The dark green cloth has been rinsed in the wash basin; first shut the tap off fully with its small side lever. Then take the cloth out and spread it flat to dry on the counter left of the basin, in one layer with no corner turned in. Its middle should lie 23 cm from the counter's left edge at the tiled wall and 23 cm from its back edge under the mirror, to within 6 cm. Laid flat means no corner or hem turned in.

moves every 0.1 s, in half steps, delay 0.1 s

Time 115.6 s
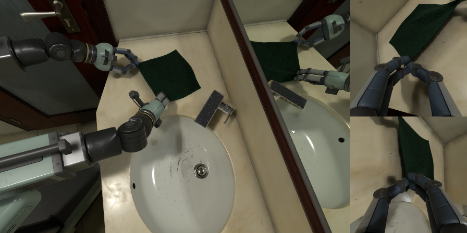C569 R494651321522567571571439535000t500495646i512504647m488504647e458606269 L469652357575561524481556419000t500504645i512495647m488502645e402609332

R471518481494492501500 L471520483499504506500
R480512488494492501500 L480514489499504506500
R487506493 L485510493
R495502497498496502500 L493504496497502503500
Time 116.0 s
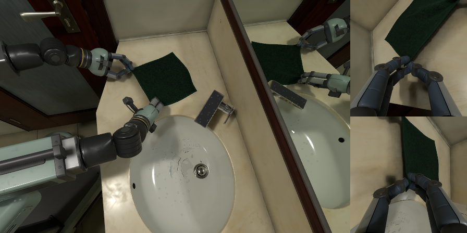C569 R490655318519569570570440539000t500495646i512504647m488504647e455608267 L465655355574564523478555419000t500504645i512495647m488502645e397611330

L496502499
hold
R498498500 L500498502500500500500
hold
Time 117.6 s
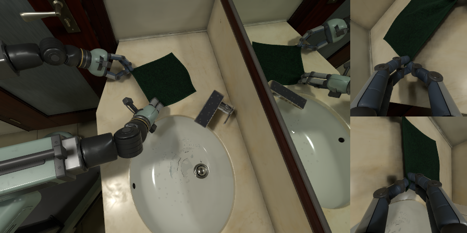C569 R490655317518569570570441541000t500495646i512504647m488504647e455608267 L464655354573565522477554419000t500504645i512494647m488501645e397611330

R504494501t500487500i500514500m500513500 L496494507t500515500i500488499m500485501
R503492497500496500500t500490501i500510500m500510500 L492492507t500511501i500492500m500491502
R501492494500494500500t500487501i500513500m500513500 L489492506t500515500i500486500m500487501
R499492487500490500500t500494500i500506500m500506500 L483494502t500506500i500494500m500493500
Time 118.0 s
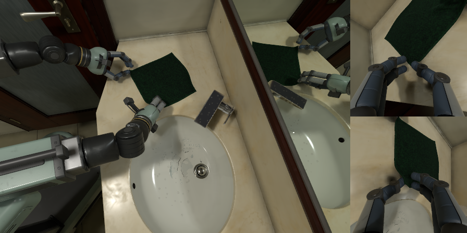C569 R490654317517569570569441542012t500484645i512514646m488514646e457607267 L463655356573565522477554419010t500515645i512486646m488489646e397611331

R498492483500486500500t500494500i500507500m500507500 L477494501500498500500t500506500i500493500m500491500
R497492477500484500500t500495500i500506500m500506500 L472494498t500505500i500495500m500492500
R496492472500482500500 L469494493
R497492469500480500500t500495500i500506500m500506500 L465492490500496500500t500506500i500494500m500493500
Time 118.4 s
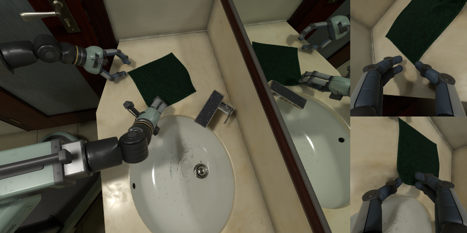C569 R490653314512569571566441547028t500477645i512522646m488522646e459606265 L460654356573565523477554419027t500523645i512478646m488479646e394610331

R497484465500482502500t500496500 L464484486498496500500
R499476465499484504500t500495500i500505500m500505500 L465474484496494499500t500505500i500494500m500494500
R501458467500488508500 L468458485492492498500
R504442474500494510500t500495500i500505500m500505500 L474444488488488499500t500505500i500495500m500495500
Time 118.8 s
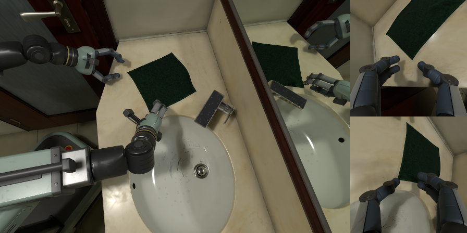C569 R489651309504570572562442553039t500472645i512527646m488527646e462605260 L454651353573565524479553418039t500529645i512473646m488473646e389608328

R507428479499500514500 L479428493486486499500
R508418483499504516500t500496500i500504500m500504500 L482420496484484499500t500504500i500496500m500496500
R507420487501508516500 L486420499484486499500
R506424489501508516500t500497500i500503500m500503500 L488426499484486499500t500503500i500497500m500497500
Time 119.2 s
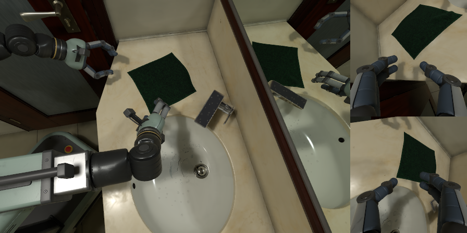C569 R490640305498570572566447553047t500467645i512532646m488532646e466597257 L451641352571566524486546413048t500533645i512468646m488468646e386600327

R506440493499508512500 L491442502488490497500
R503456497500506508500 L493458503492492498500
R502474500 L496474501
hold
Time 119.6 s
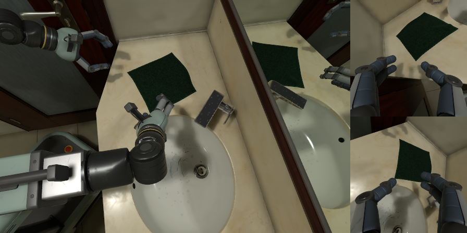C569 R491631304497570572572451550052t500465645i512534646m488534646e468589256 L450632352570567524492541409052t500535645i512466646m488466646e385592327

R500494502500500502500
hold
hold
hold
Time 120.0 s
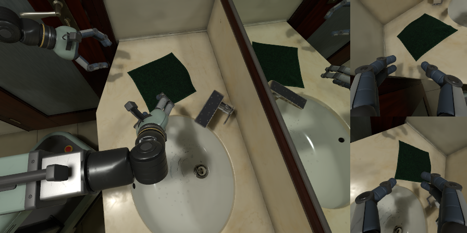C569 R491630304496570572572452550052t500465645i512534646m488534646e469588256 L450631352570567524492541409052t500535645i512466646m488466646e384590326

hold
R500498500
L502500502
hold
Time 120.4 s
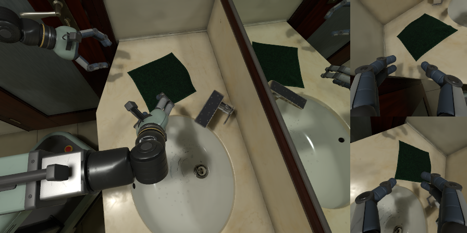C569 R491630304496570572572452550052t500465645i512534646m488534646e469588256 L450631352570567524492541409052t500535645i512466646m488466646e384590326

hold
hold
hold
hold
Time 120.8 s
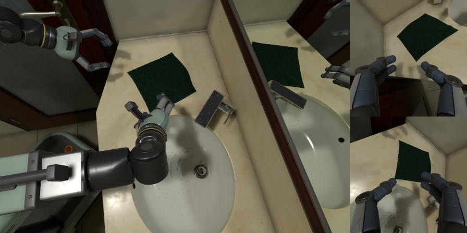C569 R491630304496570572572452550052t500465645i512534646m488534646e469588256 L450631352570567524492541409052t500535645i512466646m488466646e385590327

hold
hold
hold
hold
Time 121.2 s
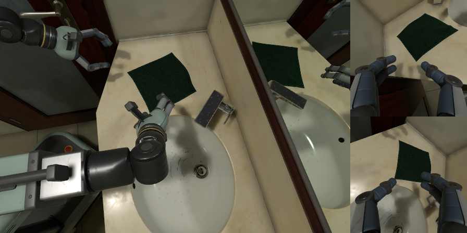C569 R491630304496570572572452550052t500465645i512534646m488534646e469588256 L450631352570567524492541409052t500535645i512466646m488466646e385590327

hold
hold
hold
hold
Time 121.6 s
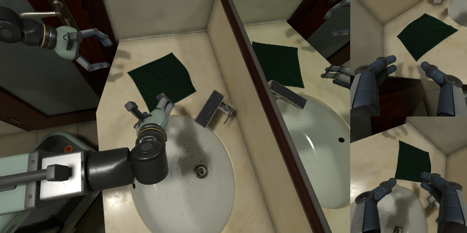C569 R491630304496570572572452550052t500465645i512534646m488534646e469588256 L450631352570567524492541409052t500535645i512466646m488466646e385590327

hold
hold
hold
hold
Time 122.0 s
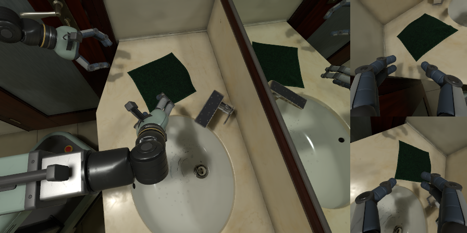C569 R491630304496570572572452550052t500465645i512534646m488534646e469588256 L450631352570567524492541409052t500535645i512466646m488466646e385590327

done
